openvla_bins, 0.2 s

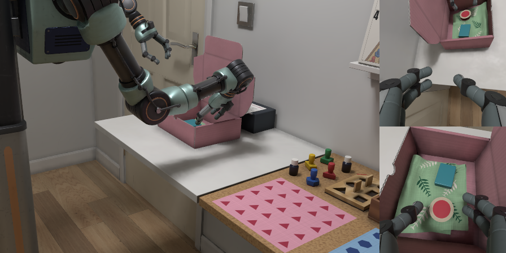R 61 -31 1486, -37 54 76, 73 -33 60, 63, tips 0 -41 145, 12 40 147, -12 40 147. L -110 -270 1697, 55 83 5, -75 52 -41, 34, tips 0 26 145, 12 -25 146, -12 -25 147. Base. Camera 561, 3 -94 -35

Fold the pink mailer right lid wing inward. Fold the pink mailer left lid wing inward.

129 117 122 128 127 127 128 128 128 128 128 128 128 128 128 128 128 128 128 128 128 128 68 128 128 128 128 128 128 128 128 128 128 128 128
